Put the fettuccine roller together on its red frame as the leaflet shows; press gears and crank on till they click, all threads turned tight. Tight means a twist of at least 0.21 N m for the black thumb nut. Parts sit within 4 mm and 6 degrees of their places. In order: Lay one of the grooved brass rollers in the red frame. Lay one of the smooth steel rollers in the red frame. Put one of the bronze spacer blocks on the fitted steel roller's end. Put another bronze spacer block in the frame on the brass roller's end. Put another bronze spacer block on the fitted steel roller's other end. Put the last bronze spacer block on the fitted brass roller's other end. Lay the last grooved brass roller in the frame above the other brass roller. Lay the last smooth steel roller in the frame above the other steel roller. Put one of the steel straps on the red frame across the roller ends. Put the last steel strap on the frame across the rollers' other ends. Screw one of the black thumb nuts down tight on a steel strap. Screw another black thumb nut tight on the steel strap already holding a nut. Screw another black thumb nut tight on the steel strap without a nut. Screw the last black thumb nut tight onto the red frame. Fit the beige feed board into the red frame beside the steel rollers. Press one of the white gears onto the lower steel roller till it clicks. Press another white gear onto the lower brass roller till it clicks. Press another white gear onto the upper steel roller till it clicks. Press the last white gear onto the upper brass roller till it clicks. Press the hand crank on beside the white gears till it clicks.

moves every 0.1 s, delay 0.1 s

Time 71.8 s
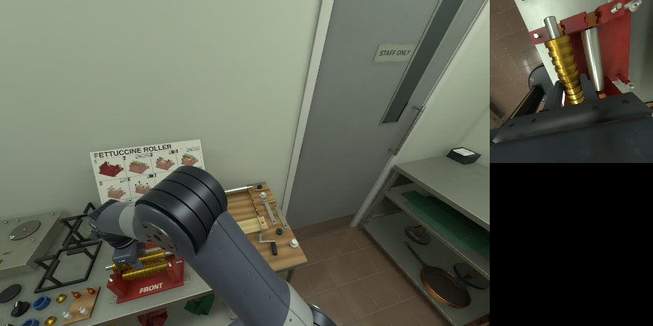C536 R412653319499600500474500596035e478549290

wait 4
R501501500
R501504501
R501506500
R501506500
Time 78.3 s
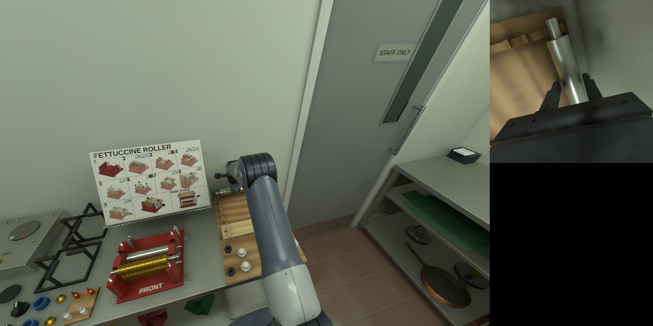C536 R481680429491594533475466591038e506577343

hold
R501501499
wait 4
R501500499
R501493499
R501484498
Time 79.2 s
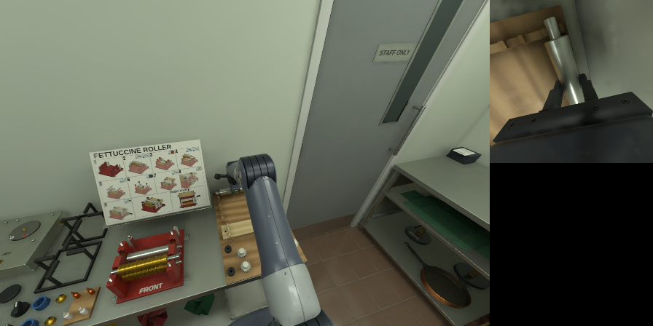C536 R480680429491594533476466591035e506577343

R504474492
R508470483499500500500
R515470470498500500500
R519472458497500499500
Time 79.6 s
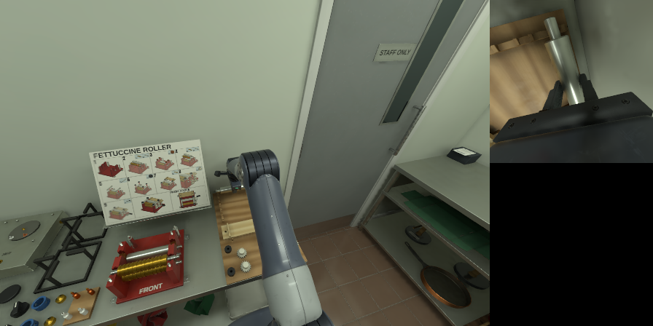C536 R483671424491594532475467591035e509566336

R519475448496500499500
R517477442496500499500
R511478438496500499500
R502479437496500499500
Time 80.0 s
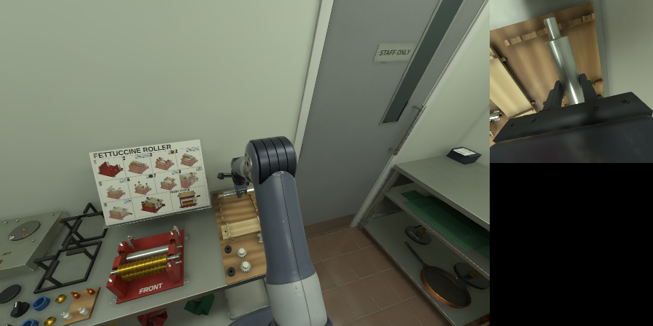C536 R490661401492596527475472593035e513549320

R491481439495500499500
R481482440495500499500
R470484444496500499500
R461486449496500499500
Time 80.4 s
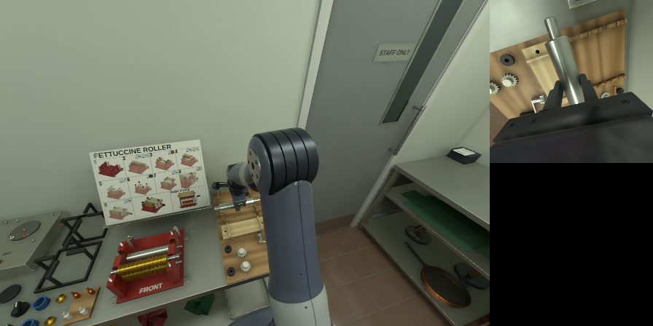C536 R485654376494598521475478594035e512539303

R455488455495500499500
R450489460495500499500
R446490465496500499500
R443491468496500499500
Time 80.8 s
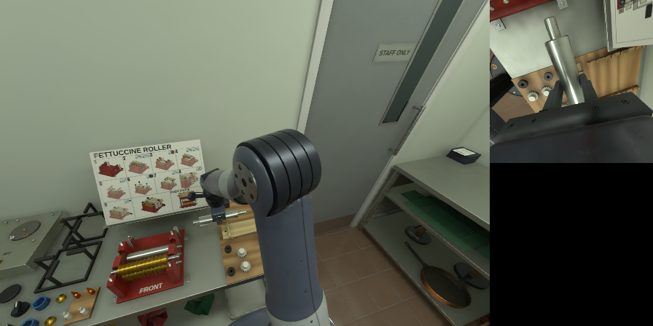C536 R465650357496599514475485596035e505538296

R441493471495499499500
R440494474495499500500
R439496476496500500500
R439497478496500500500
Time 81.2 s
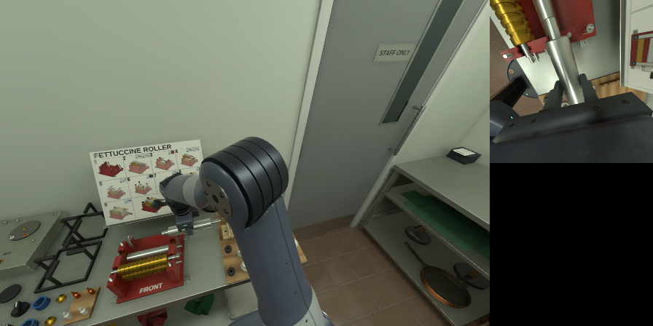C536 R440648345497600508474492596035e493542295

R441499480496500499500
R446500483496500499500
R455503486497500500500
R468505490498500501500
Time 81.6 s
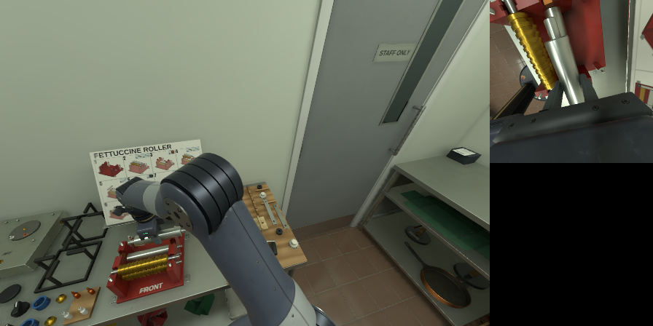C536 R415648336499600502474498596035e479551297

R481508494
R492509497
R498505498
R500500499500500500500
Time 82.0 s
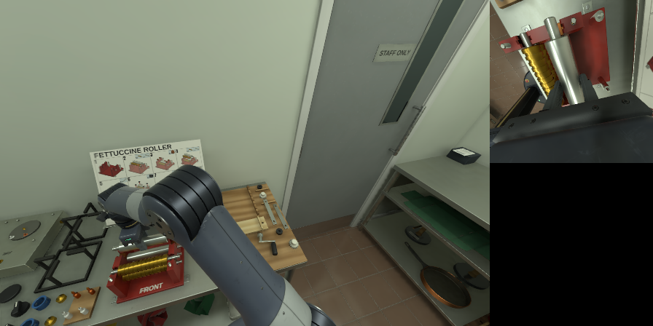C536 R408653334499600500474499596035e475554297

hold
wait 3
R502497500
hold
hold
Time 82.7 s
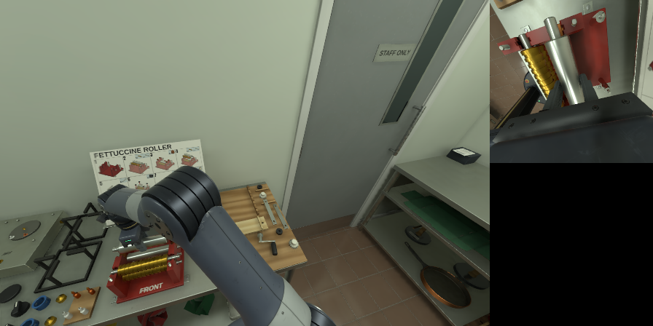C536 R408653334499600500474500596035e474555297

hold
R501500499
R501503499
R501506499
R501506500
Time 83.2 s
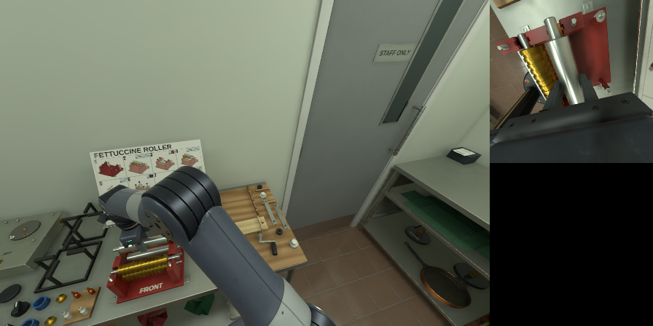C536 R408655334499600500474499596035e474555298

R501506500
R501506499
R502507499
R502507499
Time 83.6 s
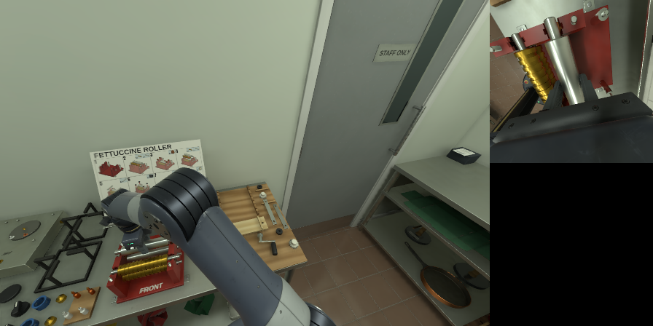C536 R408659334499600500474499596035e472557299

R501505500
R501503500
R501500500
hold
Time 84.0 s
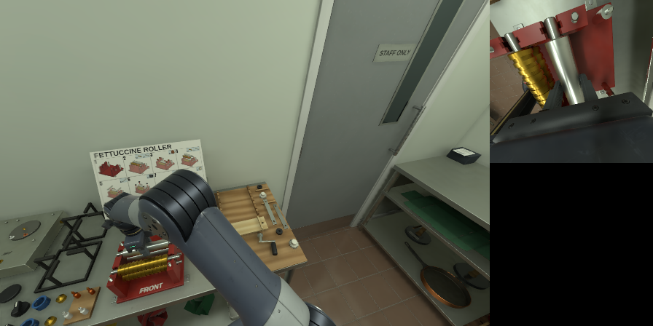C536 R408662334499600500474500596035e471558299

hold
R502499499500500500510
R502499500500500500508
hold
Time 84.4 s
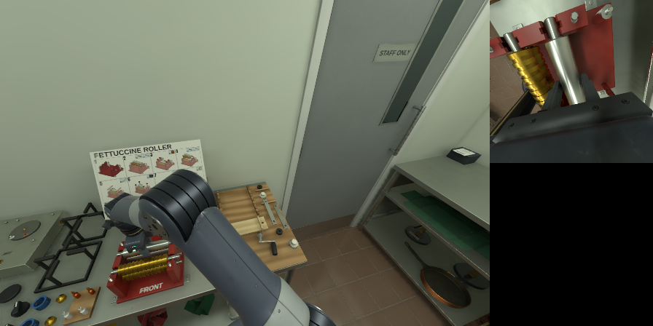C536 R408662334499600500474499596043e471558299

R501499499
R501492499
R502483500
R504477501500502500500
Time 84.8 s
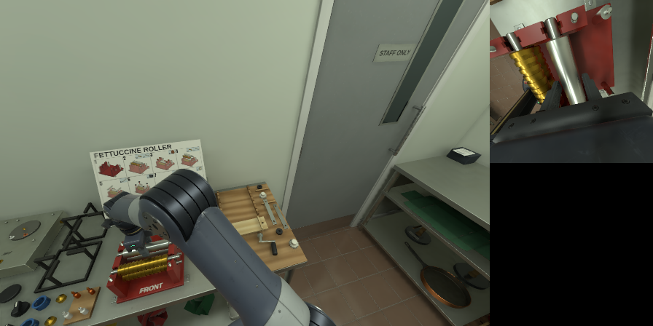C536 R408658334499600500474499596043e473556299

R508476503500504500500
R518480508500508501500
R529486512500511501487
R540491518500514500500
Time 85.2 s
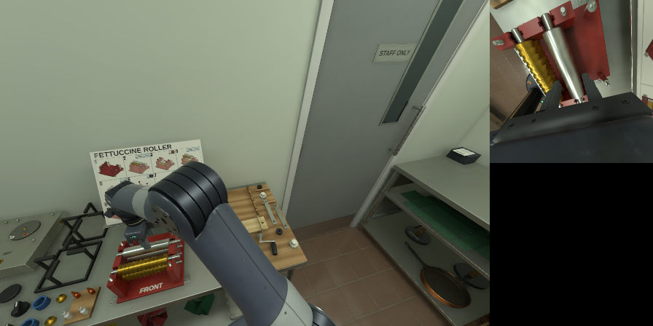C536 R415650338498600500485499599041e480551298

R548496522500517500500
R554499525500519501500
R556502526500519501500
R556504526500520501500
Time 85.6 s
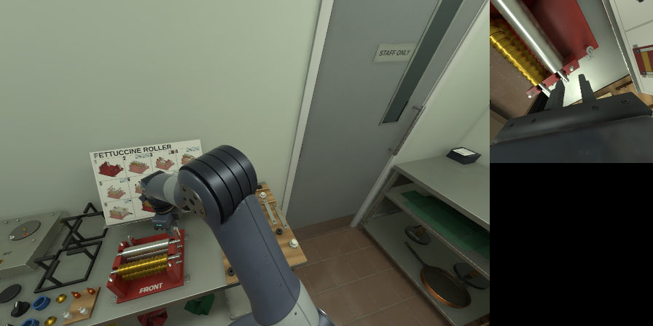C536 R437650349497600501512500599030e492545301

R556505526500520501500
R556507526500519500500
R556508526501519500500
R555509526501520500500
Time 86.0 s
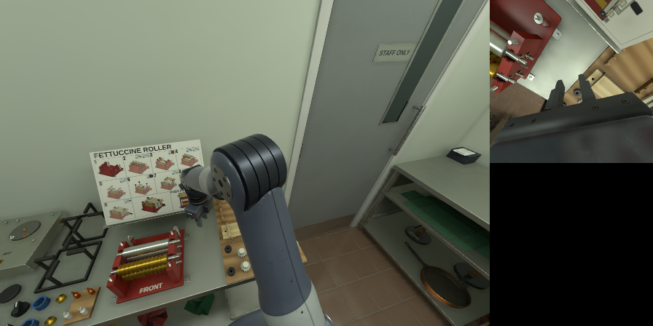C536 R461653361496600502541500591030e502542304

R555510526501520500500
R556511526501520500500
R555511526501519501500
R555512526501520501500
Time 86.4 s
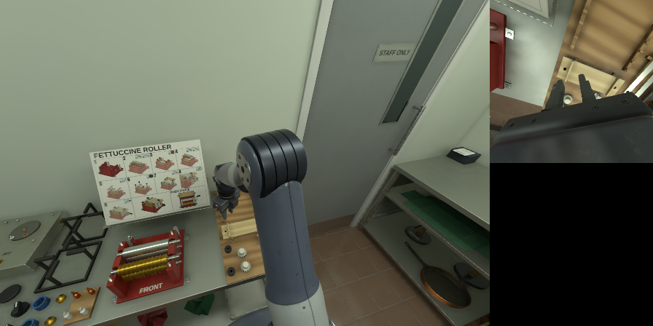C536 R485658372495600504566500575030e511543311

R555513526501520500500
R555515526501520500500
R554516526501519500500
R552517525501519500500
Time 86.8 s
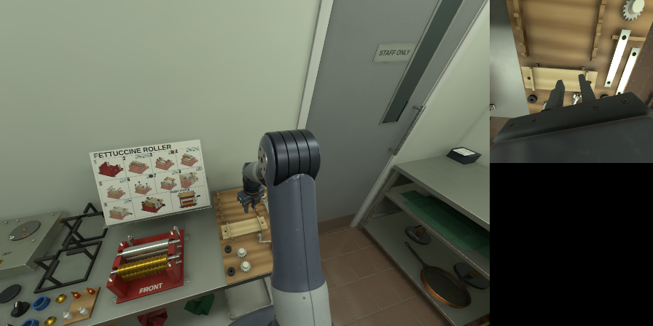C536 R509664384496600506585501552030e520548320

R549518524501518500500
R541518520501516500500
R532517515501513500500
R518515509501508499500
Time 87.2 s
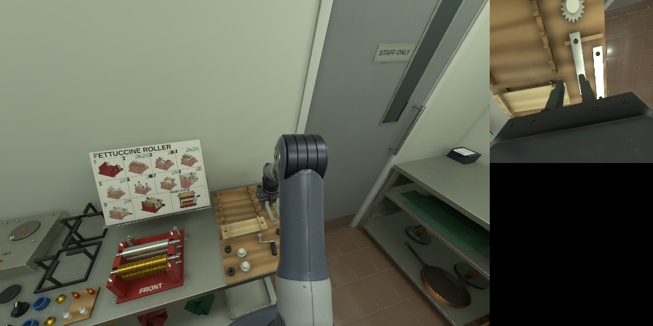C536 R527672393497600507595501530030e529554328

R508513504501504499500
R502508501
hold
R500500499500500500500
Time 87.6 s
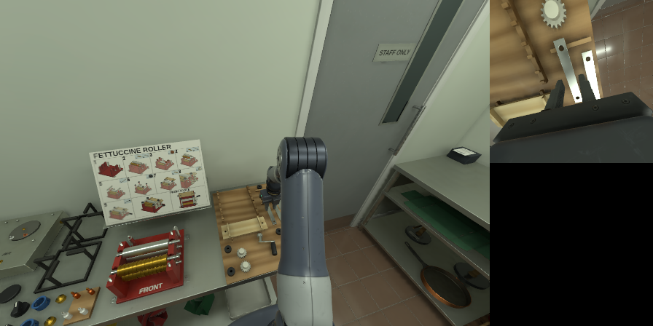C536 R529676395498600508596500526030e529557331

hold
R500499499
hold
R499499499
R499499498
hold
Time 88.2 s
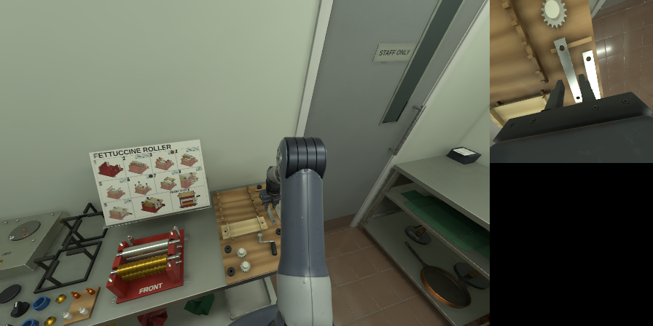C536 R528676394498600508597500526030e529557331

R500499499
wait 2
R500507500
R500514501
R500516501
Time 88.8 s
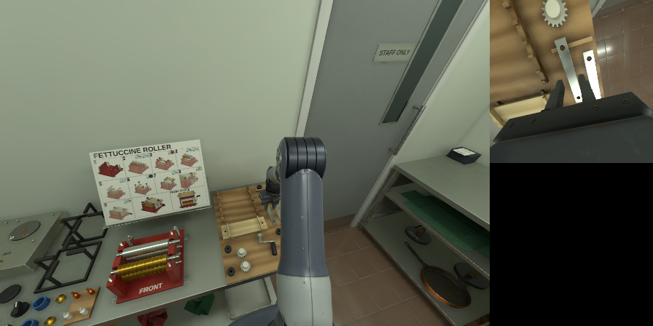C536 R528678394498600508597500526030e529558333

R500513501500500500480
R500508500
hold
hold
